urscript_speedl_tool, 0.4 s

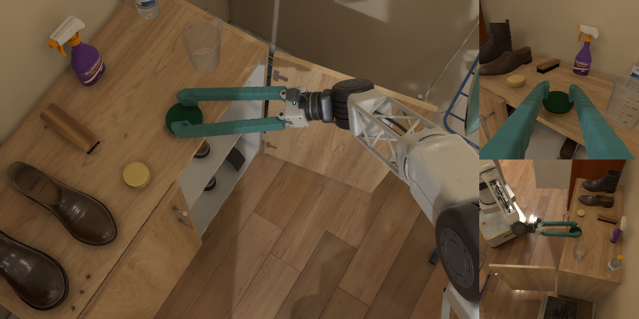R -144 1169 545, -93 36 12, 13 0 99, 57. Camera 2045, -1 94 34, 100 1 0

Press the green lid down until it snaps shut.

speedl(in_tool([-0.035, 0.000, 0.014, 0.00, 0.00, 0.00]), a=5)
rq_move(179)
